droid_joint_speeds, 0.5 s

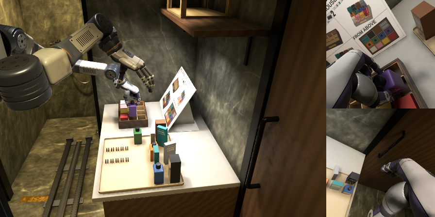R joints 91 4 -79 84 -126 93 -104, 587 91 446, 0 0 -100, 100 0 0, 96, tips 15 -12 123, 21 106 124, 4 106 125, -13 107 122, -28 104 102. L joints -8 58 1 91 47 -50 21, 481 544 144, -3 -1 -100, -96 -27 3, 23, tips 15 -21 124, 15 -72 125, 6 -45 62, -10 -43 56, -22 -42 51. Torso joints 907. Base. Camera 743 -685 772, -6 88 -47, 100 8 1

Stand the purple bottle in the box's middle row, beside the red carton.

[0.00, 0.00, 0.00, 0.00, 0.00, 0.00, 0.00, 0.00, 0.000, 0.000, 0.000, 0.000, 0.000, 0.000, 0.000, 0.000, 0.000, 0.000, 0.000, 0.000, 0.000, 0.000, 0.000, 0.04, -0.08, -0.07, -0.11, -0.05, 0.09, -0.05, 0.92, 0.000, 0.000, 0.000, 0.000, 0.000, 0.000, 0.000, 0.000, 0.000, 0.000, 0.000, 0.000, 0.000, 0.000, 0.000, 0.000, 0.000, 0.000, 0.000]
